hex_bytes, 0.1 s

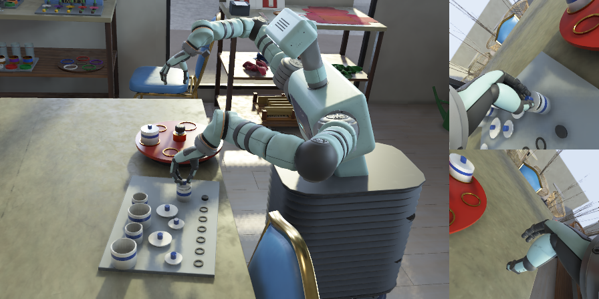R -140 614 1634, 0 100 0, -97 0 -24, 57, tips 13 4 105, 17 74 105, 3 74 105. L -62 691 1088, 0 100 0, 100 0 3, 7, tips 13 -29 104, 17 -49 105, 3 -48 105. Base. Camera 765, 3 48 88, 100 -7 0

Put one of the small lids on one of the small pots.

80080080080080080049B8008008008008008008008008007FE7FC814800800800FFF80082680D8007E680D7FD7F180B800800800
